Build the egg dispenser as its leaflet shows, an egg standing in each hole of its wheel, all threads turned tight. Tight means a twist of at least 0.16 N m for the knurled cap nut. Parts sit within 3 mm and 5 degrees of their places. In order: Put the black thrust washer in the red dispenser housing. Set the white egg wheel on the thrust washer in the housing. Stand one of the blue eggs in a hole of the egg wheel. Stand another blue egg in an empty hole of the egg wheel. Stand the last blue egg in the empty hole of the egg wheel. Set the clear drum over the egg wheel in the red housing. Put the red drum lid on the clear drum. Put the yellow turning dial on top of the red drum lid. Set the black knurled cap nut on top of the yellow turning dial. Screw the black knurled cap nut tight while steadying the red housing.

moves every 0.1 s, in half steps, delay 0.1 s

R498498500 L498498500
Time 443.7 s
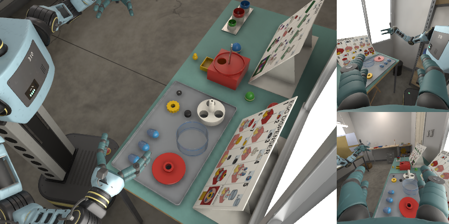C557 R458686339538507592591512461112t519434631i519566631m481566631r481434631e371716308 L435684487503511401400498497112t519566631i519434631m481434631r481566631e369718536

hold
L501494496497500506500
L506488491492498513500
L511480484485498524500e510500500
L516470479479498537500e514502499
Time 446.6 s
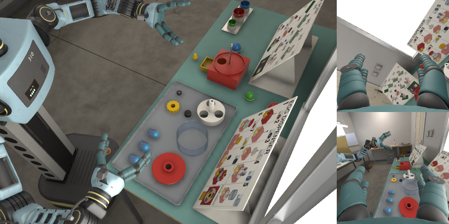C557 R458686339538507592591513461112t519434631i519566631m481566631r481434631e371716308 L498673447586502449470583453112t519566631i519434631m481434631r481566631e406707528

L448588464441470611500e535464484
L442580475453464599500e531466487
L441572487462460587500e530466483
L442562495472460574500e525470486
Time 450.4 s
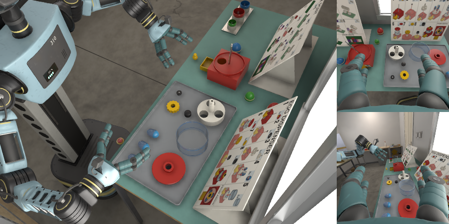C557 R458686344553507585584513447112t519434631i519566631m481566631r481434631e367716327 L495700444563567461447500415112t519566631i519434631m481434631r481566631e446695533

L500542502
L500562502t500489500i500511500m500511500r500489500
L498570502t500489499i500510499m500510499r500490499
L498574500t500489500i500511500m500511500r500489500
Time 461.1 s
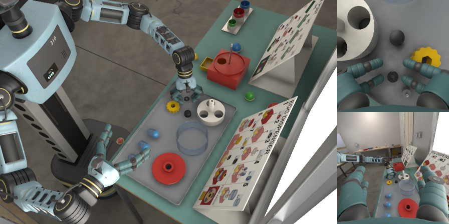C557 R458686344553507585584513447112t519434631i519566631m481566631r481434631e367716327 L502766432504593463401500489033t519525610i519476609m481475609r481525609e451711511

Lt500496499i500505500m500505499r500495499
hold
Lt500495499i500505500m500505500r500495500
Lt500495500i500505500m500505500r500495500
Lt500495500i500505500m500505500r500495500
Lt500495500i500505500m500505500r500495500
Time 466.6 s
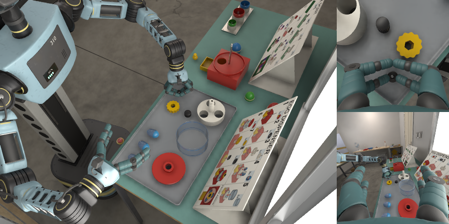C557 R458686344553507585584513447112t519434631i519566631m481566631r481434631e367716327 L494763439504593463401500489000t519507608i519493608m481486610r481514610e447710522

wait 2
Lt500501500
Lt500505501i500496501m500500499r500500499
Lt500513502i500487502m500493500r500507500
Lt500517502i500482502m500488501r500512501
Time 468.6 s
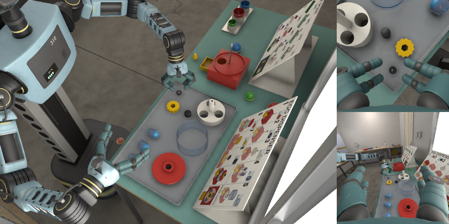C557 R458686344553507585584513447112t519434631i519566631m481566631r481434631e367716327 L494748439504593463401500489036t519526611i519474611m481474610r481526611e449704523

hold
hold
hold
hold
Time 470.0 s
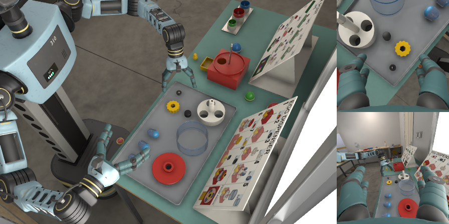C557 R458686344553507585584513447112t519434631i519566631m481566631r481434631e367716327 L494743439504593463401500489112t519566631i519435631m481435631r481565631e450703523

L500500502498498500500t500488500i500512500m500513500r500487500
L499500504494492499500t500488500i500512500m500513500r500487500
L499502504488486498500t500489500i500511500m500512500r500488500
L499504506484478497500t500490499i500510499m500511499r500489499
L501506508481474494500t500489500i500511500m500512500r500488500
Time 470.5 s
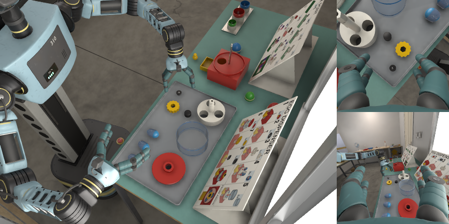C557 R458686344553507585584513447112t519434631i519566631m481566631r481434631e367716327 L494744439505592461401500486093t519554631i519445632m481446631r481554631e449703524

L500506510481470494500t500489500i500511500m500512500r500488500
L498508510479470494500t500488500i500511500m500513500r500488500
L500508510479468492500t500488500i500511500m500512500r500488500
L498508510477468492500t500488500i500511500m500512500r500488500
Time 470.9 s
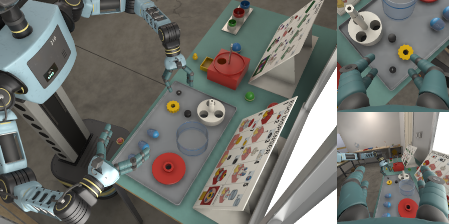C557 R458686344552507585584513447112t519434631i519566631m481566631r481434631e367716327 L495745440516586452405500469065t519540631i519458631m481460631r481540631e444705532

L498508510477468490500t500488500i500511500m500512500r500488500
L498508510479468490500t500495500i500511500m500505500r500495500
L496508509480468488500t500495500i500505500m500505500r500495500
L496508509480468488500t500498500i500505500m500503500r500497500
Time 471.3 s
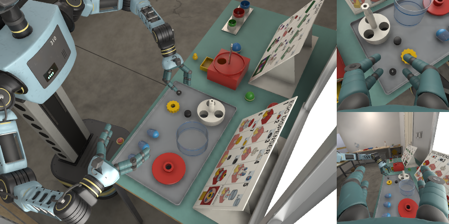C557 R458686344552507585584513447112t519434631i519566631m481566631r481434631e367716327 L495746442529579447412501452042t519528631i519470632m481471631r481529631e440706538

L496508509480468486500t500496499i500504499m500506499r500494499
L496506509482470487500t500499500i500502500m500501500r500499500
L495506507484472487500i500502500r500499500
L495504505488478490500m500499500
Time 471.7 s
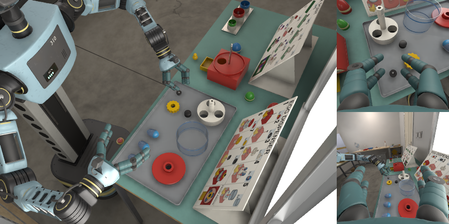C557 R458686344552507585584513447112t519434631i519566631m481566631r481434631e367716327 L495747443544571445422501438035t519525631i519473631m481475631r481526631e435707542

hold
L498500502494494497500
hold
hold
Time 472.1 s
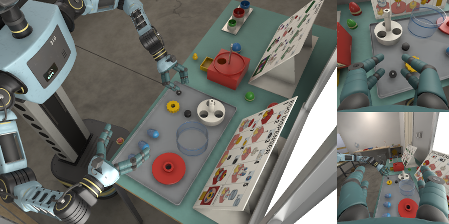C557 R458686344553507585584513447112t519434631i519566631m481566631r481434631e367716327 L495748443551567446427500432035t519526631i519474631m481474631r481526631e434708542

hold
hold
L498524502
L497548504
L495566503
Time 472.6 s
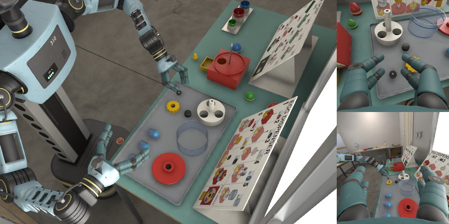C557 R458686344553507585584513447112t519434631i519566631m481566631r481434631e367716327 L495748443551567445427500432035t519526631i519474631m481474631r481526631e434708543

L496568501e496520491
L496550501
hold
L498510502
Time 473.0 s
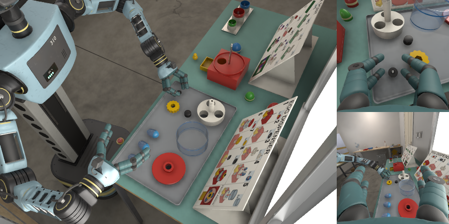C557 R458686344553507585584513447112t519434631i519566631m481566631r481434631e367716327 L495759443551567445427500432035t519526631i519474631m481474631r481526631e433711541

hold
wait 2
Lm500502501r500498501
Lm500505499r500495499
hold
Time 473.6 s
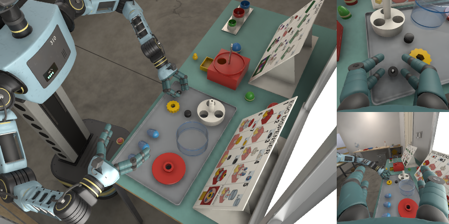C557 R458686344553507585584513447112t519434631i519566631m481566631r481434631e367716327 L495760444551567445427500432035t519526631i519474631m481475631r481525631e433711541

Lm500505499r500495499
Lm500504499r500495499
Lm500504500
Lm500504500r500495499
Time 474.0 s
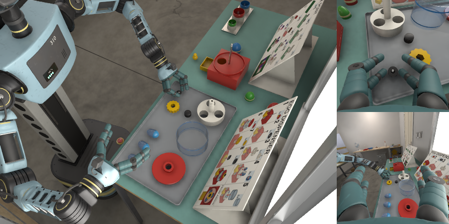C557 R458686344553507585584513447112t519434631i519566631m481566631r481434631e367716327 L495760444551567445427500432035t519526631i519474631m481480630r481520630e433711541

Lm500504500r500496499
Lm500504499r500496499
Lm500505499r500495499
hold
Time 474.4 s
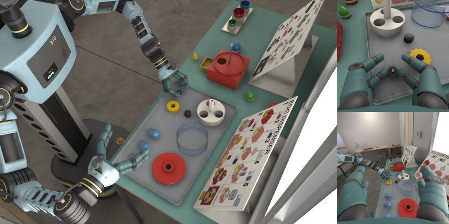C557 R458686344553507585584513447112t519434631i519566631m481566631r481434631e367716327 L495760444551567445427500432035t519526631i519474631m481482630r481518630e433711541

hold
L498470502
L500440502
L500404502
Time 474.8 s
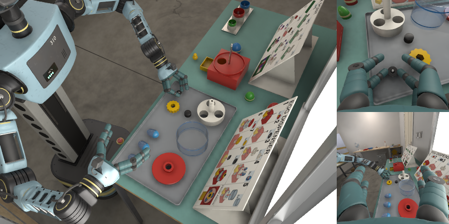C557 R458686344553507585584513447112t519434631i519566631m481566631r481434631e367716327 L495759444551567445427500432035t519526631i519474631m481482630r481517630e433711542

L502382502500498500500
L511368506500496500500
L524366515500492500500
L542372524500488500500
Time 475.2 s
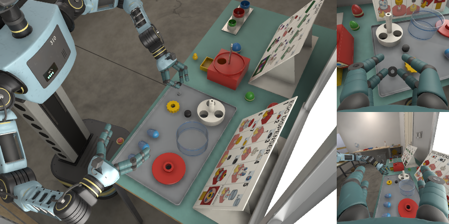C557 R458686344553507585584513447112t519434631i519566631m481566631r481434631e367716327 L496740444552567446428500431035t519526631i519474631m481482630r481517630e435704543

L559380533500484500500
L574390542500478500500e525470488
L584402550500474500500
L595420556500470500500
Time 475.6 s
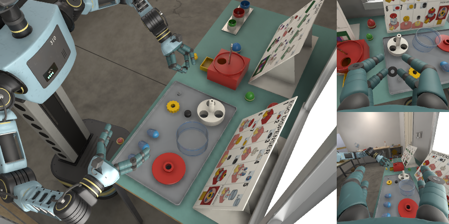C557 R458686344553507585584513447112t519434631i519566631m481566631r481434631e367716327 L506721449556567451435500424035t519526631i519474631m481482630r481517630e439699542

L603438559500468500500
L610458565500466498500
L616474568500464498500
L618488568500464498500
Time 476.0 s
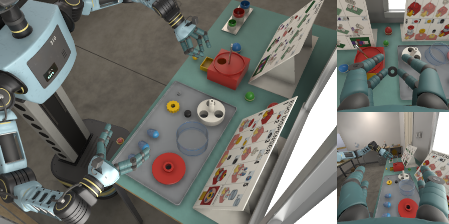C557 R458686344553507585584513447112t519434631i519566631m481566631r481434631e367716327 L523712459563567461448500414035t519526631i519474631m481482630r481517630e443698537

L618496568500464498500
L605504562500466498500
L586508550500472498500
L555508534
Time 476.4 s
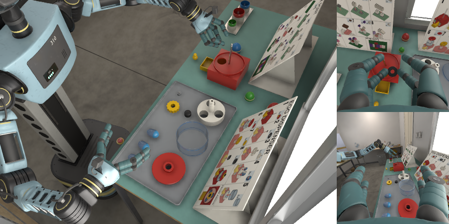C557 R458686344553507585584513447112t519434631i519566631m481566631r481434631e367716327 L541711469569567474465499406035t519526631i519474631m481482630r481517630e448698530

L527504519502490498500
L509502508
hold
L500500502500498498500
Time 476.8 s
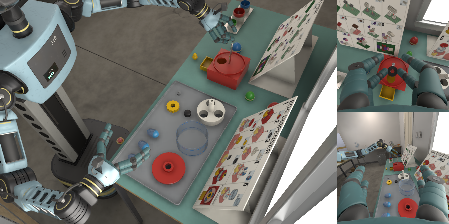C557 R458686344553507585584513447112t519434631i519566631m481566631r481434631e367716327 L546712473571567478470500404035t519526631i519474631m481482630r481517630e449698528

hold
L498500502
hold
L500500498
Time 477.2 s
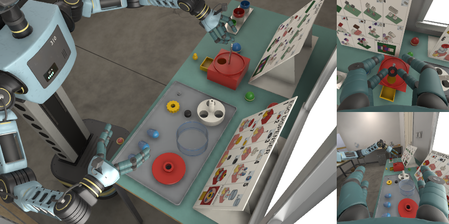C557 R458686344553507585584513447112t519434631i519566631m481566631r481434631e367716327 L546712473571567479471500404035t519526631i519474631m481482630r481517630e449698529

L514508490
L530516483e516498468
L531528485
L522538490
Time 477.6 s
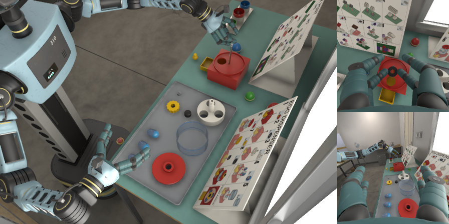C557 R458686344553507585584513447112t519434631i519566631m481566631r481434631e367716327 L550714471571567479471500404035t519526631i519474631m481482630r481517630e450698525

L509558496
L502580498
L498602502
L498616502
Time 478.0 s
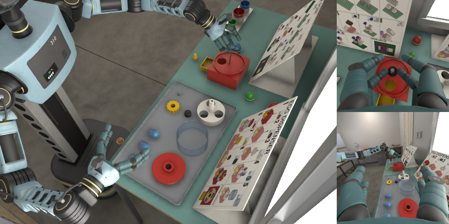C557 R458686344553507585584513447112t519434631i519566631m481566631r481434631e367716327 L551723470571567479471500404035t519526631i519474631m481482630r481517630e450700524

L498612502
L496598501
L496566501
hold
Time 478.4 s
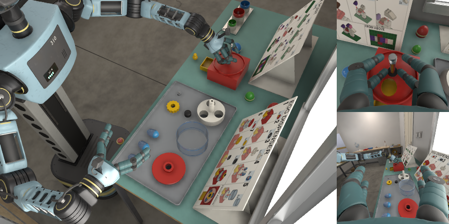C557 R458686344553507585584513447112t519434631i519566631m481566631r481434631e367716327 L551742470571567479471500404035t519526631i519474631m481482630r481517630e448708524

L498514502
hold
hold
hold
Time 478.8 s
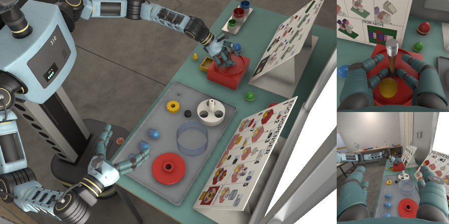C557 R458686344553507585584513447112t519434631i519566631m481566631r481434631e367716327 L551744470571567479471500404035t519526631i519474631m481482630r481517630e447709524

Lm500503499r500497499
Lm500501500r500499500
Lt500501500i500499500m500499500r500501500
Lt500504500i500496500m500497500r500503500
Lt500506500i500494500m500495500r500505500
Li500494500m500486500r500515500
Lm500484500r500517500
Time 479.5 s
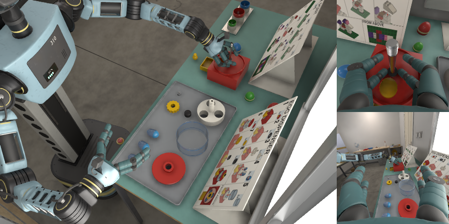C557 R458686344553507585584513447112t519434631i519566631m481566631r481434631e367716327 L551744470571567479471500404043t519530631i519471631m481479631r481520630e447709523

Lm500484500r500517500
Lt500501500m500494500r500512500
Lm500500501r500508500
L498494500m500503501r500504501e504492499
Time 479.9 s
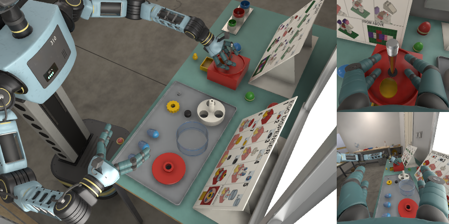C557 R458686344553507585584513447112t519434631i519566631m481566631r481434631e367716327 L551744470571567479471500404047t519532631i519468631m481464631r481537630e447709524

L498470500r500499501
L498440500m500503500r500494501
L498406502m500501500r500493500
L498380500r500494500
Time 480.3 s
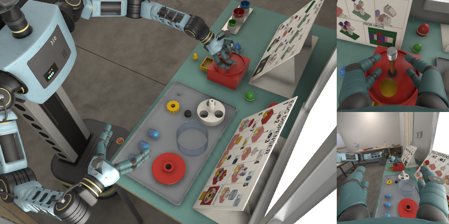C557 R458686344553507585584513447112t519434631i519566631m481566631r481434631e367716327 L552738470571567479471500404048t519532631i519468631m481467632r481537631e448706524

L494366497500502500500
L492364486
L477390457498506498500e519462483
L463422424498512498500
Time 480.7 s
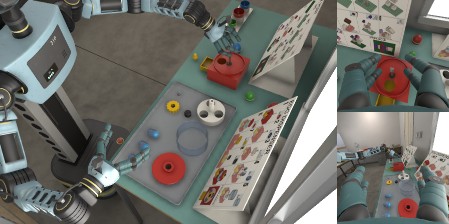C557 R458686344553507585584513447112t519434631i519566631m481566631r481434631e367716327 L551718469571567478470500404048t519532631i519468631m481467631r481533631e451699523

L450458395499516496500
L445484380499518496500
L443504376497518493500
L443520376497518495500
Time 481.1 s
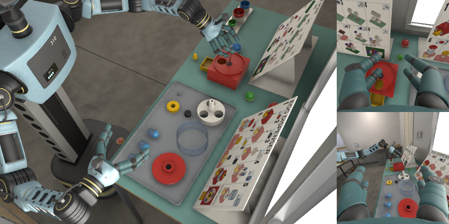C557 R458686344553507585584513447112t519434631i519566631m481566631r481434631e367716327 L544711453571565472463501407048t519532631i519468631m481467631r481533631e453699519

L443536378497518495500e506524458
L444550382497518495500e504528456
L447564389497518495500e502532456
L450572395497516495500e498536455
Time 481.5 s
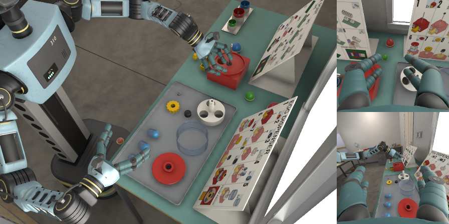C557 R458686344553507585584513447112t519434631i519566631m481566631r481434631e367716327 L535717433570563465454501411048t519532631i519468631m481467631r481533631e454704512

L454570406497514495500
L461560422496512497500
L473540448498510498500
hold
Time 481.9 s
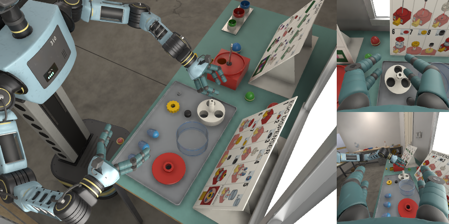C557 R458686344553507585584513447112t519434631i519566631m481566631r481434631e367716327 L529728418568561459448500415048t519532631i519468631m481467631r481533631e453709506

L493508493
hold
hold
hold
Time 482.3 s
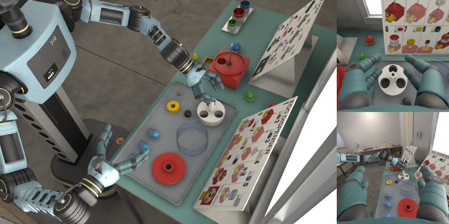C557 R458686344553507585584513447112t519434631i519566631m481566631r481434631e367716327 L528730416567560457446501416048t519532631i519468631m481467631r481533631e453709505

L500520502t500495500i500505500m500506500r500495500
L500542502
L498560502t500495500i500505500r500495500
L498560502t500497499i500505499m500505499r500495499
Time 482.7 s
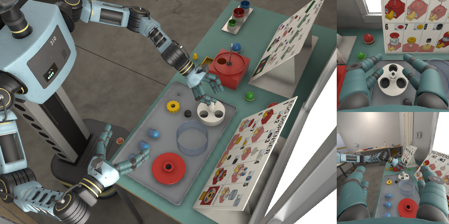C557 R458686344553507585584513447112t519434631i519566631m481566631r481434631e367716327 L528735416567560457446501416040t519528631i519472631m481472632r481529631e452711505

L498544502t500491498i500514497m500514497r500486497
L498524502t500499500i500501500m500501500r500498500
hold
Lr500505501
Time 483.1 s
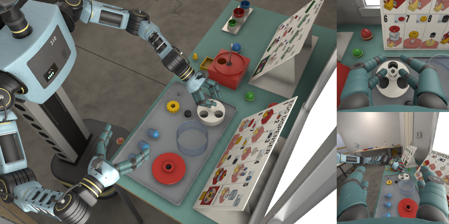C557 R458686344553507585584513447112t519434631i519566631m481566631r481434631e367716327 L528740416567560457446501416031t519524631i519477631m481477631r481523631e451714505

hold
hold
Lm500508500r500492500
Lm500512498r500489498
Lr500489498
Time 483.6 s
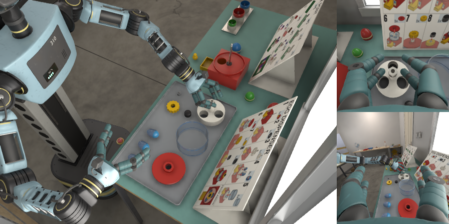C557 R458686344553507585584513447112t519434631i519566631m481566631r481434631e367716327 L528740416567560457446501416035t519526631i519474631m481477631r481523631e451714505

Lm500512497r500489497
Lm500511497r500490498
Lm500512496r500490497
Lr500490497
hold
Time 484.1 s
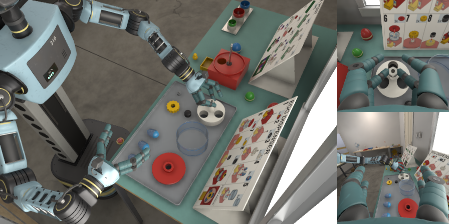C557 R458686344553507585584513447112t519434631i519566631m481566631r481434631e367716327 L528740416567560457446501416035t519526631i519474631m481486630r481515630e451714505

hold
L498470502e508484499
L499438504e514472501
L500400510e517458505
L500378520e519452509
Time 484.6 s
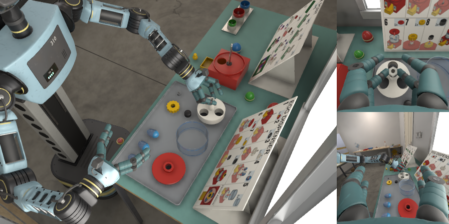C557 R458686344553507585584513447112t519434631i519566631m481566631r481434631e367716327 L528733416567560457446501416035t519526631i519474631m481486630r481515630e452710505

L499370538e516448521
L501370559
L504378578
L505386592500498500500
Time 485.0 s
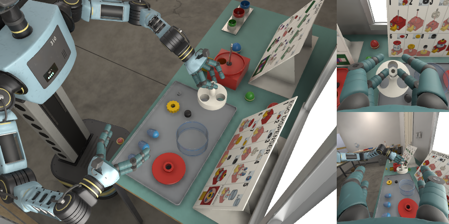C557 R458686344553507585584513447112t519434631i519566631m481566631r481434631e367716327 L528715422567560457446501416035t519526631i519474631m481486630r481515630e454704508

L506394603
L507404609
L509416620
L509432628e474468577
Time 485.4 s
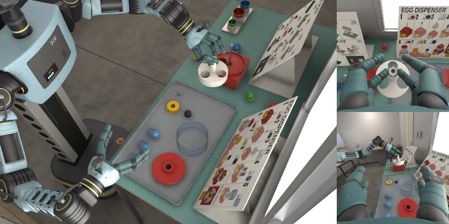C557 R458686344552507585584513447112t519434631i519566631m481566631r481434631e367716327 L530698440568560458447501415035t519526631i519474631m481486630r481515630e453697520

L509450638
L509466642
L508482644500498500500
L509492642
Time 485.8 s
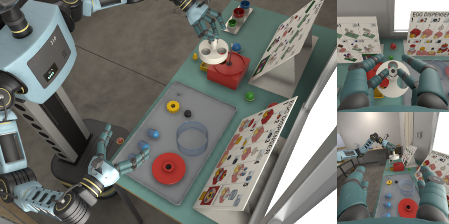C557 R458686344552507585584513447112t519434631i519566631m481566631r481434631e367716327 L531691459568560458447501415035t519526631i519474631m481486630r481515630e448694530

L509500628
L507504607
L504504570
hold
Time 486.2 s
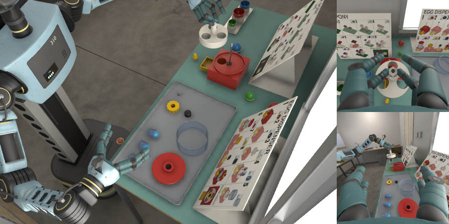C557 R458686344553507585584513447112t519434631i519566631m481566631r481434631e367716327 L533692480568560458447500415035t519526631i519474631m481486630r481515630e439692543

hold
L497500504
hold
hold
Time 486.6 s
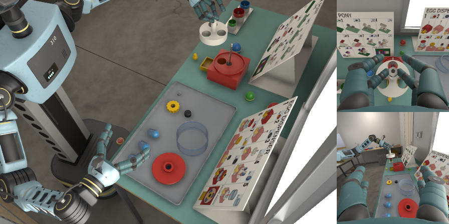C557 R458686344553507585584513447112t519434631i519566631m481566631r481434631e367716327 L533692481568560458448501415035t519526631i519474631m481486630r481515630e439692544

L518500489
L539500475
L565502457
L581504448500502500500
